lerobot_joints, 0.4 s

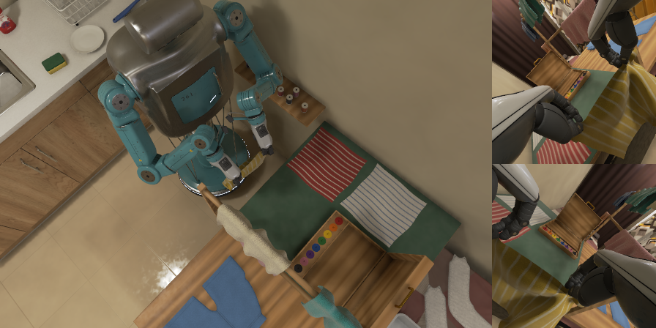R joints 32 15 -42 127 2 -108 46, 432 -94 1011, 7 0 -100, 100 -1 7, 0, tips 11 47 121, 21 50 124, 5 56 125. L joints 32 13 -43 127 6 -104 38, 421 61 1010, 7 -1 -100, -98 19 -7, 0, tips 16 -43 122, 22 -56 124, 4 -54 124. Torso joints 381. Base. Camera 807 -276 2226, -30 19 -94, 66 75 -6
{"right_j1.pos": 32.0, "right_j2.pos": 15.2, "right_j3.pos": -42.1, "right_j4.pos": 127.4, "right_j5.pos": 1.9, "right_j6.pos": -107.6, "right_j7.pos": 45.6, "right_grip.pos": 0, "right_thumb_x.pos": 10.5, "right_thumb_y.pos": 46.8, "right_thumb_z.pos": 121.2, "right_index_x.pos": 20.8, "right_index_y.pos": 50.5, "right_index_z.pos": 123.9, "right_middle_x.pos": 5.4, "right_middle_y.pos": 56.4, "right_middle_z.pos": 125.3, "left_j1.pos": 31.7, "left_j2.pos": 13.4, "left_j3.pos": -43.3, "left_j4.pos": 127.3, "left_j5.pos": 5.9, "left_j6.pos": -103.8, "left_j7.pos": 38.0, "left_grip.pos": 0, "left_thumb_x.pos": 15.8, "left_thumb_y.pos": -42.9, "left_thumb_z.pos": 122.1, "left_index_x.pos": 21.5, "left_index_y.pos": -55.8, "left_index_z.pos": 124.3, "left_middle_x.pos": 4.1, "left_middle_y.pos": -54.1, "left_middle_z.pos": 123.6, "t1.pos": 380.5, "forward.pos": 0.0, "left.pos": 0.0, "turn_left.pos": 0.0}

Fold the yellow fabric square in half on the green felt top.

{"right_j1.pos": 28.8, "right_j2.pos": 15.5, "right_j3.pos": -42.2, "right_j4.pos": 120.8, "right_j5.pos": 2.6, "right_j6.pos": -102.0, "right_j7.pos": 45.8, "right_grip.pos": 0, "right_thumb_x.pos": 19.5, "right_thumb_y.pos": 72.6, "right_thumb_z.pos": 107.1, "right_index_x.pos": 19.7, "right_index_y.pos": 31.9, "right_index_z.pos": 113.9, "right_middle_x.pos": 5.2, "right_middle_y.pos": 43.5, "right_middle_z.pos": 119.0, "left_j1.pos": 28.7, "left_j2.pos": 14.0, "left_j3.pos": -43.8, "left_j4.pos": 120.6, "left_j5.pos": 6.5, "left_j6.pos": -98.2, "left_j7.pos": 37.5, "left_grip.pos": 0, "left_thumb_x.pos": 17.0, "left_thumb_y.pos": -51.1, "left_thumb_z.pos": 118.9, "left_index_x.pos": 20.7, "left_index_y.pos": -48.1, "left_index_z.pos": 121.4, "left_middle_x.pos": 4.3, "left_middle_y.pos": -53.1, "left_middle_z.pos": 123.6, "t1.pos": 380.5, "forward.pos": 0.0, "left.pos": 0.0, "turn_left.pos": 0.0}
